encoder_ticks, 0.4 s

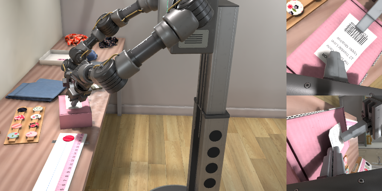R joints 59 27 -112 42 -9 65 -50, 554 -183 98, -11 90 -42, -5 42 91, 0. L joints 51 5 -84 72 -36 -34 73, 543 -93 93, 34 -46 -82, -80 -60 0, 0. Torso joints 915. Base. Camera 395 1449 809, -11 -91 -40, -99 12 2
2717,2355,777,2530,1940,2784,1477,0,2632,2110,1097,2873,1642,1665,2873,0,915,0,0,2048

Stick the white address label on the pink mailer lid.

2716,2351,777,2520,1941,2791,1478,0,2633,2102,1076,2849,1664,1683,2868,0,915,0,0,2048
